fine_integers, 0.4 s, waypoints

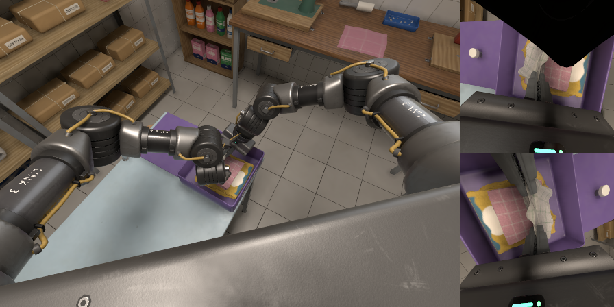R 513 -86 105, 7 40 -91, 69 65 34, 3. L 459 -30 118, 49 -8 -87, -69 -65 -33, 3. Base. Head -12 60. Camera 116 -14 797, 49 -10 -87, -21 -98 0
51350,-8621,10457,-11296,-27732,-6187,288,45851,-3027,11843,-26242,12440,-7397,293,0,0,0,-2093,10467

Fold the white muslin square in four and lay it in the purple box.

49597,-10362,8378,-11353,-27671,-5617,0,43726,-5040,9358,-26639,12512,-7234,495,-2,0,-5,-2115,10458
